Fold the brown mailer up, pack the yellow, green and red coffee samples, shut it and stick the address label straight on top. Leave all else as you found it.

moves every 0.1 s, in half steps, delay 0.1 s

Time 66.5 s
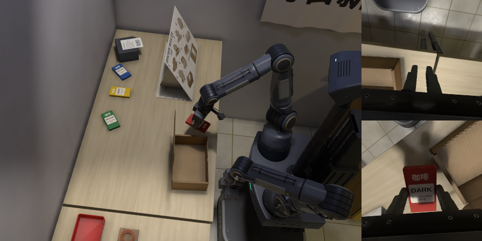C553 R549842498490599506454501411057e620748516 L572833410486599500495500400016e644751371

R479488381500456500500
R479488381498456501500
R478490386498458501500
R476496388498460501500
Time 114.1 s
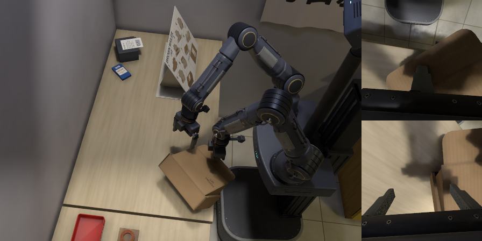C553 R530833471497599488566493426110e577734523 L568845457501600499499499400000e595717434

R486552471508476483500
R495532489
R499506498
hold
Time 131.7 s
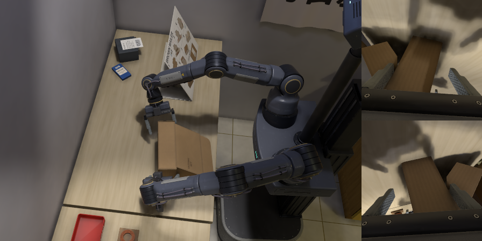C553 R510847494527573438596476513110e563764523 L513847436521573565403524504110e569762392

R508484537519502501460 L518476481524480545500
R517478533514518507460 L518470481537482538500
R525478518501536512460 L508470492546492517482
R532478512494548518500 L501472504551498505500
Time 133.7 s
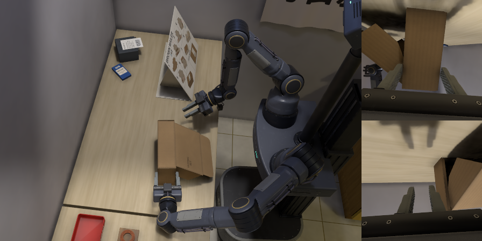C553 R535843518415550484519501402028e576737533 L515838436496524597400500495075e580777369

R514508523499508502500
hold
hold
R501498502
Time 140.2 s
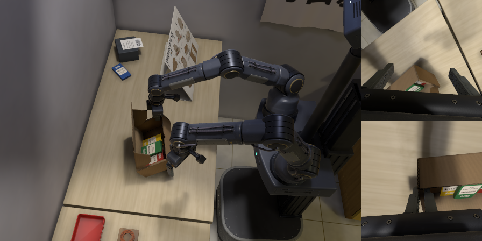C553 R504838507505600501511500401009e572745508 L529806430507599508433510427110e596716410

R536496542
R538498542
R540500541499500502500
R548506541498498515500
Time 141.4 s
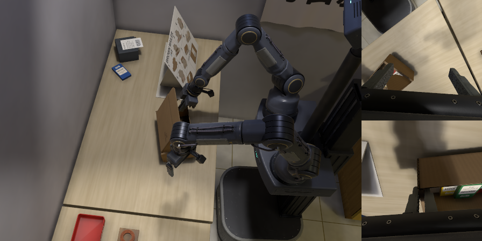C553 R532848527459591494513500401009e588724538 L529806430507599508433510427110e596716410

R513518503498500523500
R508510500498498515500e491524546
R506506498e495516530
R504502499499500502500
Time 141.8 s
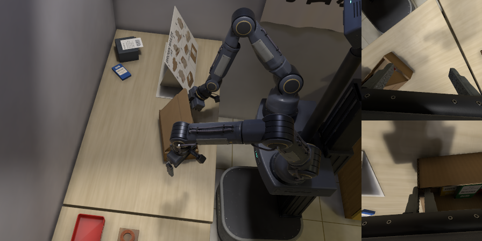C553 R534852528446584493513500401009e586729549 L529806430507599508433510427110e596716410

R502502499
R502502499500500500500
hold
R502502499500500500519 L500498506
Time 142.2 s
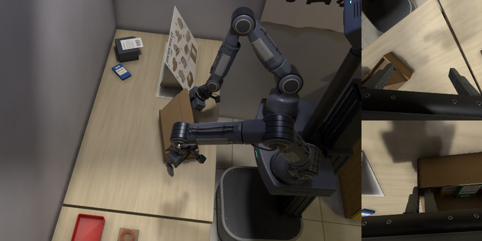C553 R534852528446584493513500401009e586729549 L529806430507599508433510427110e596716410

L490498534
L478498566
L472498584499500498500
R504496501 L471496588
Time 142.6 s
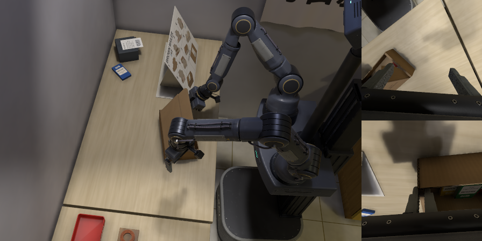C553 R534852528446584493513500401017e586729549 L526806438507599508433510427110e591719416

R517474504 L473496586
R534452504 L472496584
R547438504 L472498584
R554446502501500502540 L473498586
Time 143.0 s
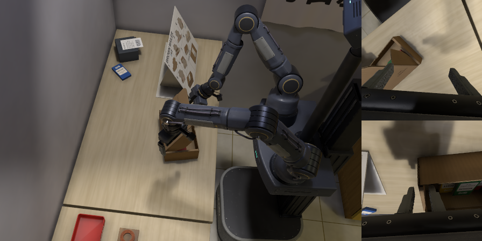C553 R538846529446584493513500401028e594721549 L520805456508599507433511427110e584724426

R565488487500500506540 L474502583
R573532462499498513540 L475508585
R560560437498498517540 L477518585501498502500
R532566424497500519540 L479524580
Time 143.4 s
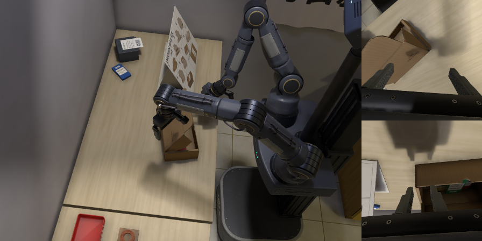C553 R552846524441580492514500401048e589726550 L514807474508599507433511426110e578732438

R507568416497500519540 L483532577
R490566416496500517540 L488536571500500500500
R478550429498500515527 L496524547
R473532451499500511500 L501514518
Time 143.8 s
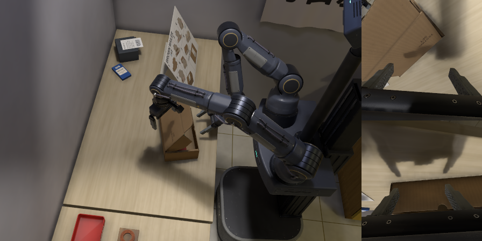C553 R552860508431572490514500401105e569749537 L510813490508599507434510426110e574742448

R481512476 L504528499
L503558497
L504572499
L508566500
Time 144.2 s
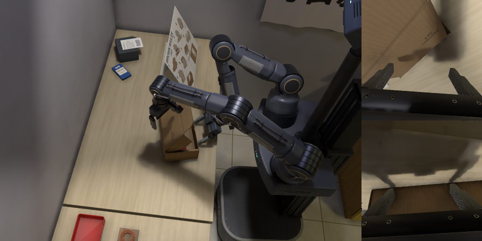C553 R549863503429570490514500401110e567752535 L510822490508599507434510426110e572745448

R502498499501500502500 L510556499
L512552499
L510550499
L510546499
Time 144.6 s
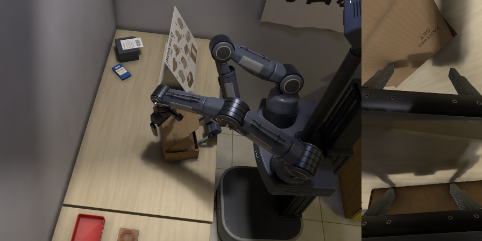C553 R549863503429569490514500401110e567752534 L512834491508599508434511426110e570748449

L508538500
L508532498
L508526498
R506500500500500500460 L508520498
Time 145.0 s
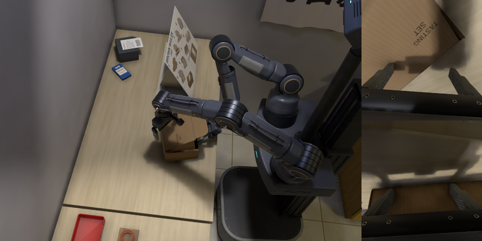C553 R549863503429569490514500401110e567752534 L514841491508599508434512426110e570750449

R530498503500500500460 L506518498
R555498506499500498460 L506520498
R568496507500500492500 L506520498
R568496507502500483460 L506522498
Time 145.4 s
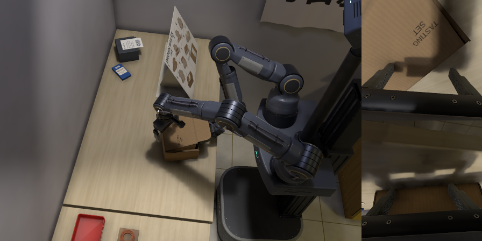C553 R556862504429570490514500401089e566754534 L515844491508599508434512426110e569750449

R557484504505500472460e527438508 L506522498
R546474502507500463460 L506520498
R529476499505500472460
R512490497501500487461 L503506497
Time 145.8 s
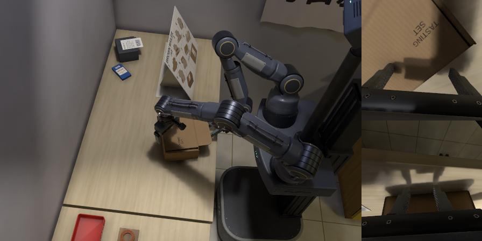C553 R567859505445583493514500401032e573740535 L516848491508599508434511426110e569751450

hold
hold
hold
R502498499
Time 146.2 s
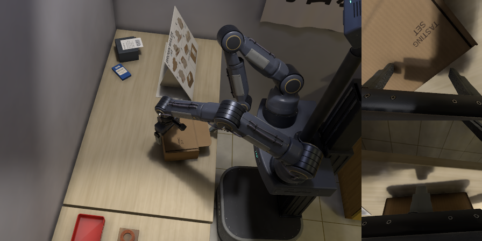C553 R567859505447585493514500401000e574739535 L516849491508599508434511426110e569751450

hold
R501498498
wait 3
R504478501505500480500 L505500497
R508458500507500463500 L505500495
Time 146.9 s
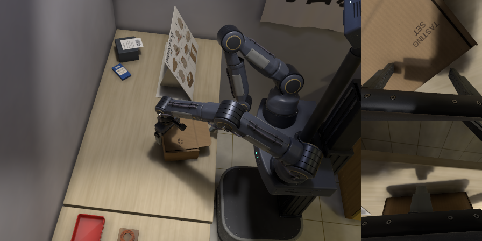C553 R567859505448585493514500401000e577735534 L516849491508599508434511426110e569751449

R509454494506500466500 L506500492
R506470492502500477500
R504482499502500483500 L501500498
R505486503504500484500
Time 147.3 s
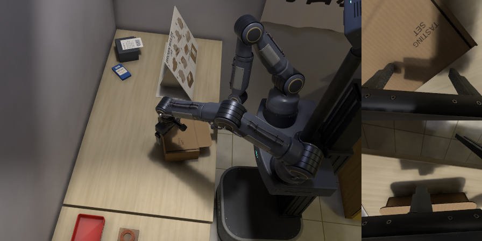C553 R568851505468595496514501401000e592719527 L517849491508599508434511426110e569751449

R504484499503500487500e539474436
R504490491499498488500e541484405
R504494493496500486500e550498359
R497482497501500487500e573514320
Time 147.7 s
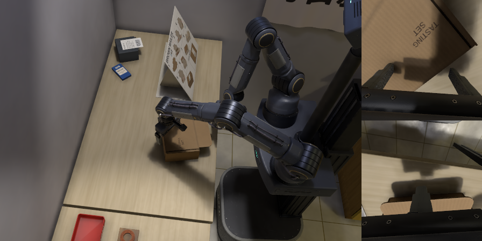C553 R569849504477597496515499401000e601716507 L516849491508599508434511426110e569751449

R483468496504500483500e573534328
R474466494507500471500
R470484497507502471500
R470504497505502478500
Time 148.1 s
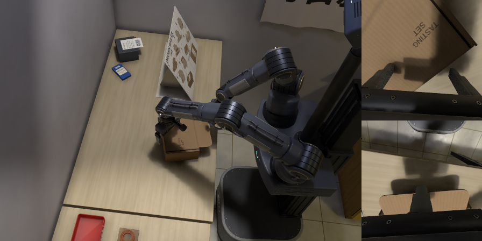C553 R565843503493600499515500401000e610724479 L517849491508599508434511426110e569751449

R482520494
R496530491
R504538491500500500500 L502500499
R504544493 L504500499
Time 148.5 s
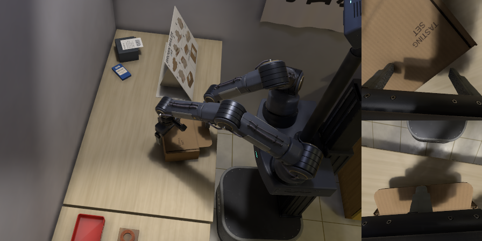C553 R561848502500600500514500401000e604729477 L516849491508599508434511426110e569751449

R505548495e467530494 L506500500
R505550497 L508502500
R504542499 L508502500500500500500
R504532499
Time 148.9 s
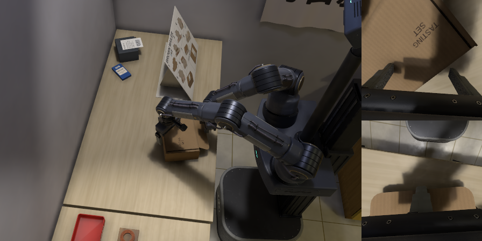C553 R561857501500600500514500401000e599734477 L517848491508599508434511426110e569750449

R500518500 L506502500501500498500
R498508499 L506498500505502495500
R492490500 L504488501513502488500
R489478499 L504478501526500479500
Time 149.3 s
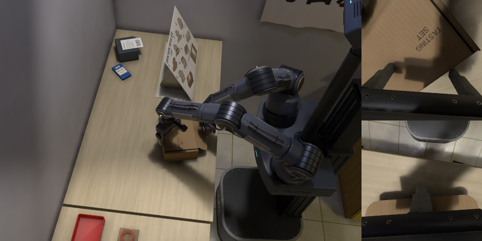C553 R561860501500600500514500401000e597735477 L518848490511599511434515427110e568751446

R484466496 L505476503532498471500
R480460495 L505478503533500469500
R476458494499500504500 L505482503530500472500
R474460494500500506500e518488497 L502484501527500476500
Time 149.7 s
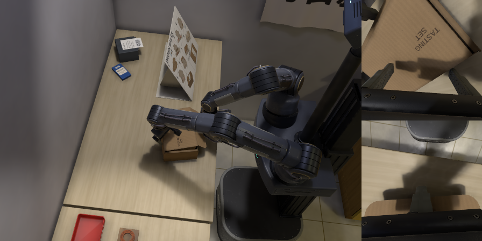C553 R559854501501600500514500401000e601732477 L517844490528591531439541433110e563759437

R469462493498500509500e514490498 L505488503517500485500
R463466493499500511500e511492501
R457478495497500513500e500496506
R453488494498498515500e493502506 L505498505499498498500
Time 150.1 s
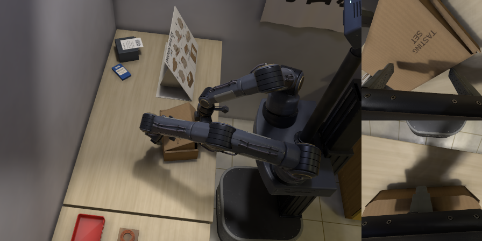C553 R553847500495600500514500401000e603731477 L517843490535585539443552437110e561763435

R467494494 L506502507491498506500
L510510506480500518500
R496496499 L512514505471500524500
R498496501 L512520505469500525500
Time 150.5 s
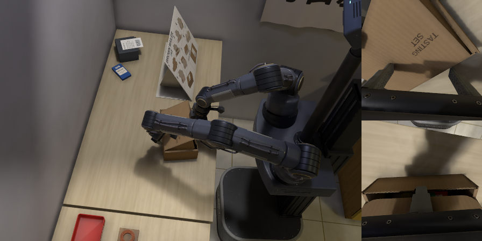C553 R548847499491600499514500401000e602731477 L517844490528591531439542433110e564757439

R513494503499500504500 L505518503474500521500
R528490503498500507500 L502514501482500517500
R524490504 L500514500485500514500
L496514499485500514500
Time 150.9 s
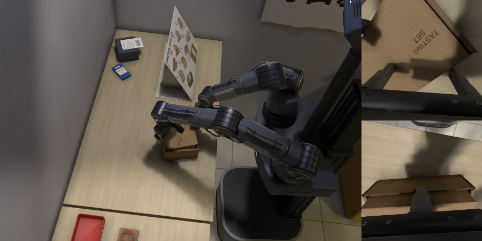C553 R551845499488599498514500401000e605728479 L518847491515598516435522427110e567752445

L496514499485500514500
R502500499 L498510499487498514500
L502506499
hold
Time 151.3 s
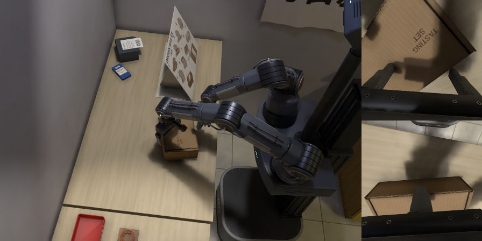C553 R551845499488599498514500401000e605728479 L517849491507599507434510426110e570750450

L502502499498500501500
hold
hold
R507458519500498500540 L504464484497502503500
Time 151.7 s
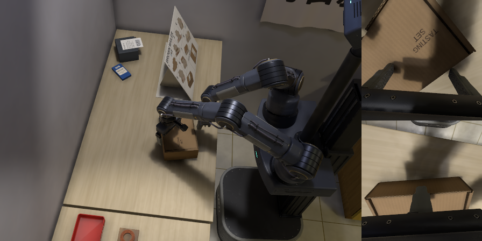C553 R551845499488599498514500401000e605728479 L517849491507600507434510426110e570750450

R512416538502494501540e546456519 L505428466495504505500e525444485
R511394551505476505540e560444532 L509424438495504505500
R508398554510458508540e557446543 L515454414495504503500
R499404560513448509540e551446555 L514480395495504503500
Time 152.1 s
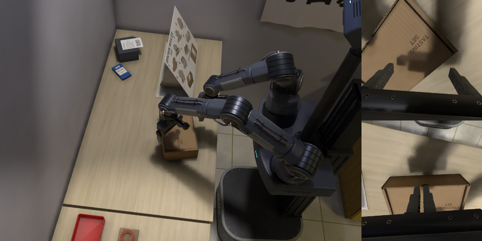C553 R553829507486599499526503403020e616717486 L519838482504600504432506427110e575738443

R494406564515446511540e547452560 L514488393495504505500
R488408567515444511536e542456566 L515494391495504505500
R486410566513446509500e538464569 L516494395497506503500
R483410570513446509500 L515494391495506503500
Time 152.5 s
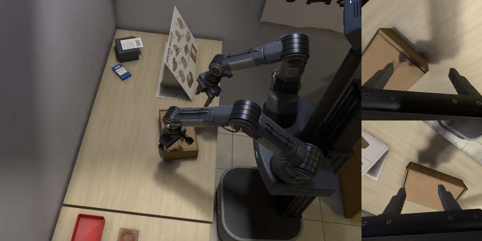C553 R551810520478598501560514421077e625707500 L521836459501600501429501429110e579730431

R481416571513448509500 L514492395495504503500
R475426579513446511500 L514492395495504503500
R466434585513446511500 L514492395497504503500
R458450592513446511500e486494582 L512494412497504503500
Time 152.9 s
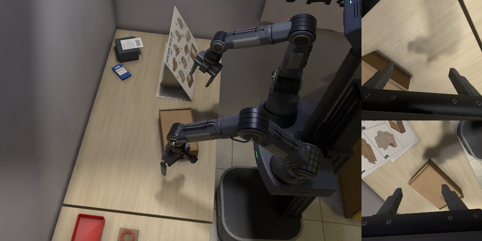C553 R546794536471596500584525451078e630703518 L524835437498600498427497432110e583726419

R452466593513446511500 L509496440497502503500
R446478595513446511500 L507498469
R445486597513446511500
R444490595513448511500 L502498499
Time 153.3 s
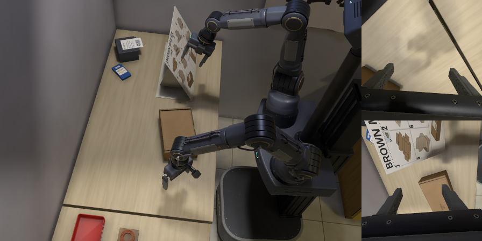C553 R535787555465594496593534488078e623704533 L525835427497600496426495433110e585724415

R447492590513450511500e436524539
R468494558508468506500
R490498523
R502498501501498502500
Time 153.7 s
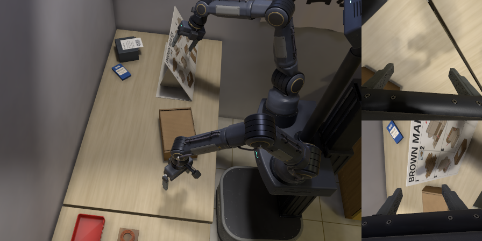C553 R526786570462592492591538517078e614707539 L525835427497600496426495433110e585724416

hold
hold
B500499500
B502493502
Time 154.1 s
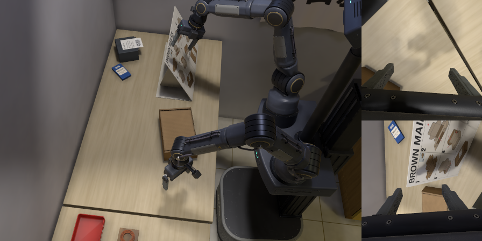C553 R526786570462592492590539517078e615707539 L525834427497600496426495433110e585724416

B505481505
B509467509
B512455512
B515447515
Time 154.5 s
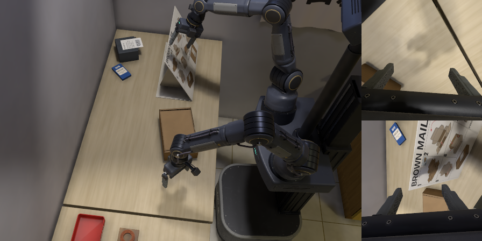C553 R523786577462592492590539519078e610707550 L524835433497600496427495431110e583724426

L502498500 B517440517
B518439517
B517438517
B516443516
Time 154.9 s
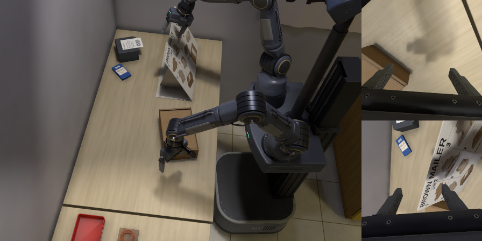C553 R511786595462592490589539523078e600707572 L519834451497600496431495428110e579724447

B513453513
B511462511
B507476507
B503490503
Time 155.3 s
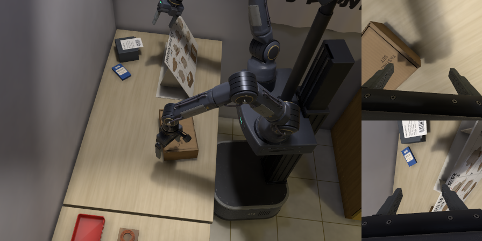C553 R502786609463592488588539526078e593707587 L515834466497600496433495426110e576724461

hold
hold
hold
hold
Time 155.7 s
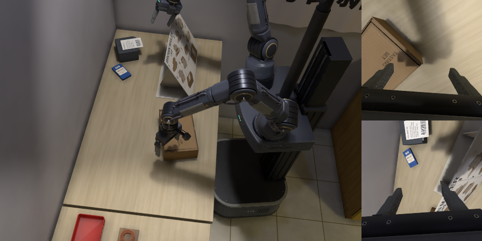C553 R502786608463592488588539527078e592707587 L515834466497600496434495425110e575724461

hold
hold
hold
R478504530500500500503
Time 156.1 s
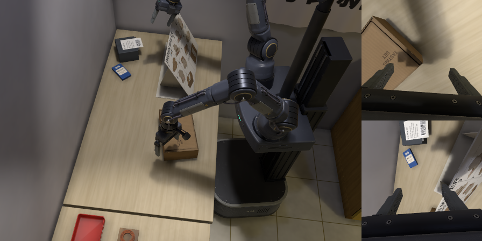C553 R501786609463592488588539526078e592707587 L515834466497600496433495425110e575724461

R455510561
R443516579
R443516579
R447520575
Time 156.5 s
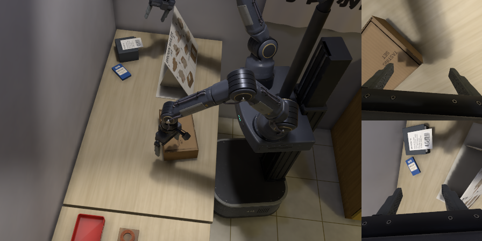C553 R490789623463592488588539527081e578715591 L515835466497600496433495425110e575724461

R448528571
R449544562e430568531
R453560554
R462576540
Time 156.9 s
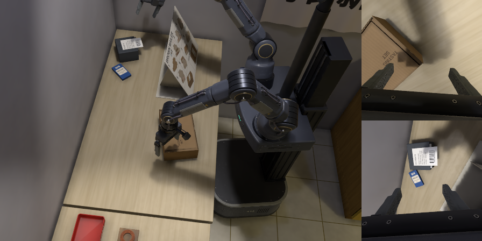C553 R480798636463592488588539527081e564729598 L515834466497600496434495425110e575724461

R472584529502502502500
R478586517
R484590513
R485594508e467556511
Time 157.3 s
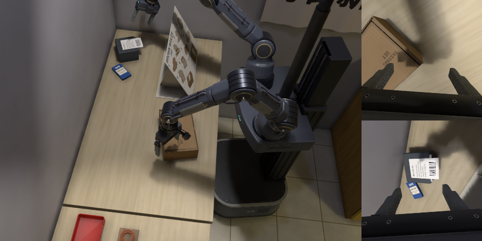C553 R474817641463592489588539526081e557740603 L515834466497600496433495425110e575724461

R488590504e471554506
R492574499e477544506
R498554498e485532506
R500528498
